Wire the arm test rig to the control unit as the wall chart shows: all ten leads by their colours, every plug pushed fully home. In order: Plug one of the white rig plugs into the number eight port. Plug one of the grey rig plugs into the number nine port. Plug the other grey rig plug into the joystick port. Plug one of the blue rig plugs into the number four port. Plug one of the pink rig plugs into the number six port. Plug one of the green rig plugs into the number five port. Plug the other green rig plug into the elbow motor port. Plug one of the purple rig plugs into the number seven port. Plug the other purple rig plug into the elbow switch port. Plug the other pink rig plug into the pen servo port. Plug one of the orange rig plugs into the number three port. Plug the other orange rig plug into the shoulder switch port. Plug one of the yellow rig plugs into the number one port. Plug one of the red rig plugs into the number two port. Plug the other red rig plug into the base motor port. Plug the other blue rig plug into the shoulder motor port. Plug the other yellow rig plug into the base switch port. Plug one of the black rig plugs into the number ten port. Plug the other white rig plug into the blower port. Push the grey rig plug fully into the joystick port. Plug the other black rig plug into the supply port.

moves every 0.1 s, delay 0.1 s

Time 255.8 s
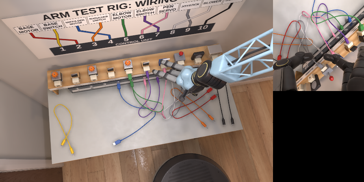C573 R551743334479595524425469558030t500472658i530624658m500525660r470620661e599569297

R523507476498537495500r500505496e474498496
R522507475498537495500r500505496e473499497
R521507475497537495500e474501498
R522508476496537495500r500501499e477503499
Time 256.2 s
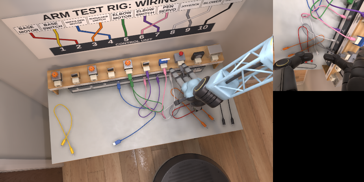C573 R562745323499596528467474591030t500472658i530625657m500525660r470624658e591567295

R522508477496536496500r500501499
R521508477496536497500
R522507477495536497500r500502498
R522507477495536498500
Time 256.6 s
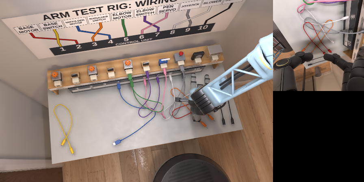C573 R572748312517597517520479596030t500472658i530625657m500525660r470623659e586569296

R521509478495535499500
R518517482495530500500
R514525487496523500500r500503497
R507530493498513500500
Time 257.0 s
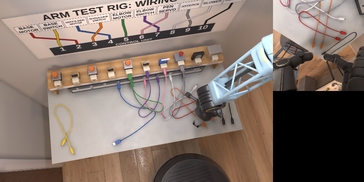C573 R582753302523597500565485575030t500472658i530625657m500525660r470623659e589573299

R502533496499505500500
R500533499
R500531500500500500500
R500528500
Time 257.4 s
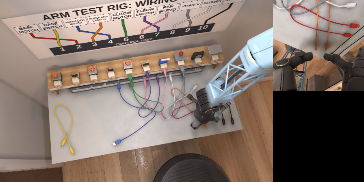C573 R584767300523597495573486566030t500472658i530625657m500525660r470622659e586586308

R500525500
R499515500
hold
R500499500
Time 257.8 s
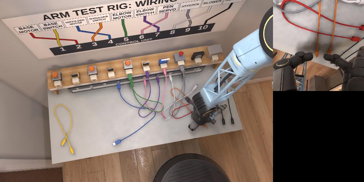C573 R584777300523597495573486567030t500472658i530625657m500525660r470622659e583596313

hold
hold
hold
R506500505499504501500
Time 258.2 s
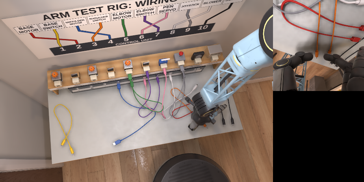C573 R584777300523597495573486566030t500472658i530625657m500525660r470622659e583596312

R513500511499509502500
R521499516498512503500
R524499517497514504500
R520500515498513504500e548502503
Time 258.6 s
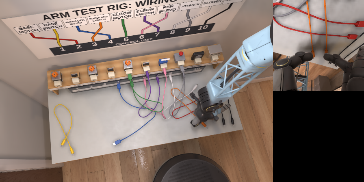C573 R589777304520598491581489558030t500472658i530625657m500525660r470622659e592595313

R515500512499509503500e535502501
R506500506499504501500e520501500
hold
R501500500
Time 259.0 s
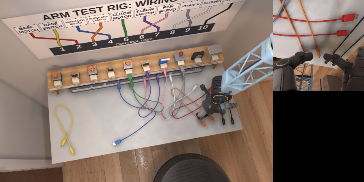C573 R595777309514598486588494546030t500472658i530625657m500525660r470622659e608596314

hold
R500500499500501500500r500502498
R501504498500505499500t500501500m500499500r500503497
R503509496501509499500
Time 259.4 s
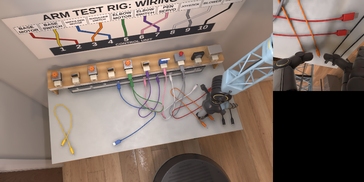C573 R595777309514598486589494545030t500472658i530625657m500525660r470622660e608596314

R504512494501512498500r500504496
R505513493501513497500t500501500m500499500r500503497
R504513495501510498500m500498500
R502512497500506499500t500504498i500498502m500493497r500501499
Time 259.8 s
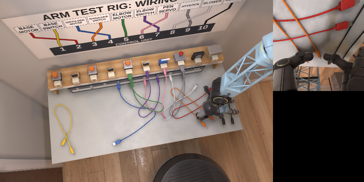C573 R597783306515598485595490528028t500473658i530625657m500524660r470622660e604600316

R501511499t500502500i500500499m500499500r500503497
R501509500t500503499i500499501m500496498r500502498
Rt500500501i500502498m500502502r500505496
R500502500i500503497m500500502
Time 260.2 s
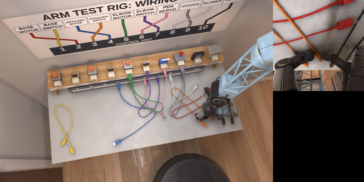C573 R597787306514598484596490525021t500476656i530622660m500520658r470620661e602605318

Rt500503502m500497502r500504496
Rm500495500
Rt500504502m500494500
Rt500503501m500495499
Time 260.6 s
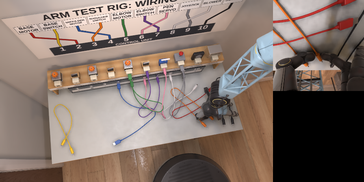C573 R597787306514598484596490525015t500478657i530621660m500517660r470624657e602605318

Rt500503501m500495500
Rt500498501m500499500
Rt500503499i500502498m500492496r500497503
Rt500507496i500498501m500486491r500493506
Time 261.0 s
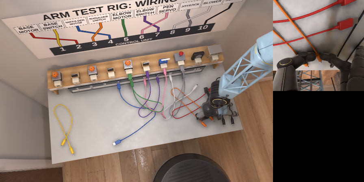C573 R597787306514598484596490525010t500480657i530621660m500514660r470625657e602605318

Rt500506497i500496503m500489493r500493506
Rt500508497i500497503m500487493r500492506
Ri500497502r500492506
R500500500t500508497i500497502m500486492r500492506
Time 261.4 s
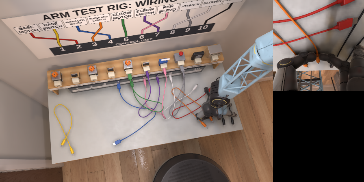C573 R598787306515598484596489525006t500482656i530617664m500511659r470616664e601605318

R500497500t500509497i500496503m500484491r500492505
R500493500i500492505r500494504
R500487499t500510496i500492505m500482490r500494503
R500483499t500507497i500492505m500486492r500493504
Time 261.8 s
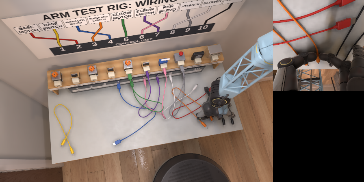C573 R598785306515598484596490525005t500483656i530610668m500511660r470607670e602603317

R500487500t500505498i500492505m500489494r500492504e502488495
R500496500500500500500i500492505r500492504e498495498
Ri500494503
Rr500496502
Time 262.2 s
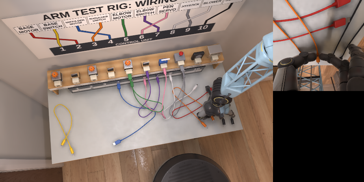C573 R597781306515598484596490525005t500483657i530601674m500511660r470598675e603599315

R501499500i500497501
Ri500497501
Ri500496501
hold
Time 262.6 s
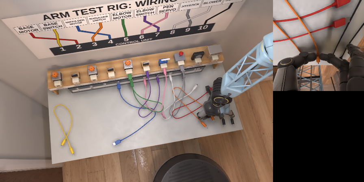C573 R598781306515598484596490525005t500483657i530596676m500511660r470595676e603599315

hold
R505489495500496500500
R511477489500491500500
R514464484500487500500t500506497m500488493
R514456484500486500500t500508496m500486492
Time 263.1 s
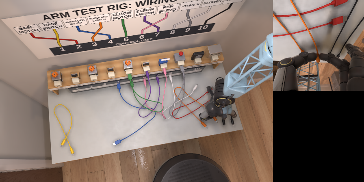C573 R600776304516598485594490531005t500483657i530594676m500511660r470595676e603594313

R511451487500487500500t500509495m500484490e513452470
R507449491500489500500t500511495m500482489e521452466
R502448497499491500500t500512494m500480487e527454463
R498448503499492499500t500513493m500478485e529458462
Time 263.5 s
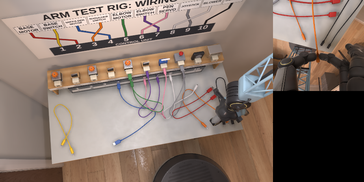C573 R604755298518598490587489549005t500483657i530594676m500511660r470595676e607573300

R492449510499493500500e527463462
R488451514499495500500
R484454519499496500500
R480456522499497500500
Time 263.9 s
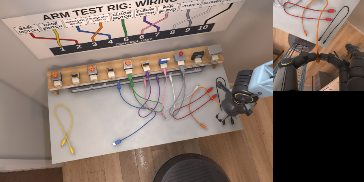C573 R602732302520598492581489558004t500483657i530594676m500511661r470595676e617556283

R479457524499497500500
R479457524499497500500
R480457522499497501500
R481457520499497501500
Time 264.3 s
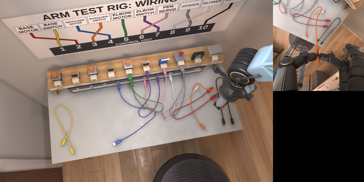C573 R593713311521598493578488562004t500483657i530594676m500511661r470595676e619547271

R484456517499497500500
R485455514499496500500e495485476
R487455511499496500500
R489455508500495500500
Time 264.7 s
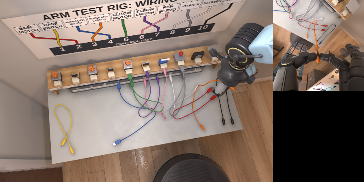C573 R586694319521598493574489566004t500483657i530594676m500511661r470595676e618541261

R491456506500495501500
R492456505499495501500
R493456505499495500500
R493457504499496500500
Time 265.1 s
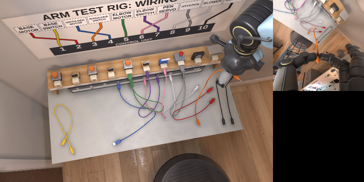C573 R582674321521598495569489572004t500483657i530594676m500511661r470595676e616534249

R493462503499496500500
R495470503499497500500
R498483502
hold
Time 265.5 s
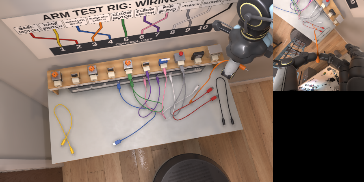C573 R580658323521598496564489576004t500483657i530594676m500511661r470595676e613531239

R500500500t500511493i500500501m500480487r500499500
Rt500508495i500498501m500485491r500497501
Rt500505497m500490494
Rr500499500
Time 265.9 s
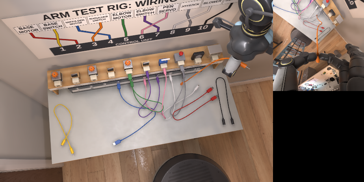C573 R579657323521598495564490576004t500483657i530594676m500511661r470593677e613530239

Ri500501500r500501500
hold
hold
hold
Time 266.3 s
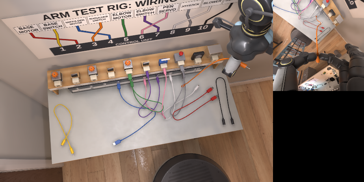C573 R579657323521598495564490576005t500483657i530594677m500511661r470594677e613531239

hold
hold
hold
hold
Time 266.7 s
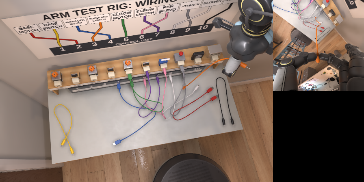C573 R579657323521598495564490576005t500483657i530594677m500511661r470594677e613531239

hold
hold
hold
hold
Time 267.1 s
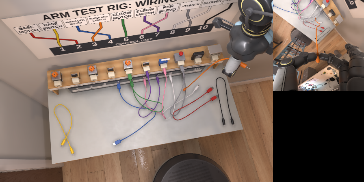C573 R579657323521598495564490576005t500483657i530594677m500511661r470594677e613531239

hold
hold
hold
hold
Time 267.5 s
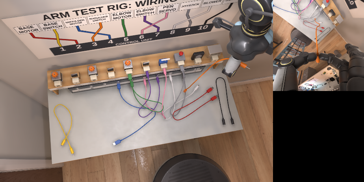C573 R579657323521598495564490576005t500483657i530594677m500511661r470594677e613531239

hold
hold
hold
hold
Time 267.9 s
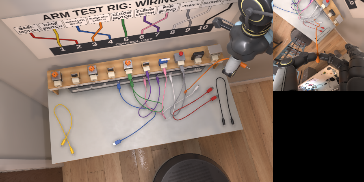C573 R579657323521598495564490576005t500483657i530594677m500511661r470594677e613531239

hold
hold
hold
hold
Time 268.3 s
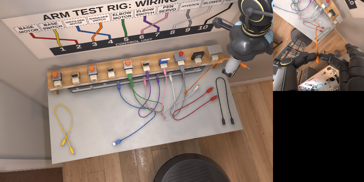C573 R579657323521598495564490576005t500483657i530594677m500511661r470594677e613531239

hold
hold
hold
hold
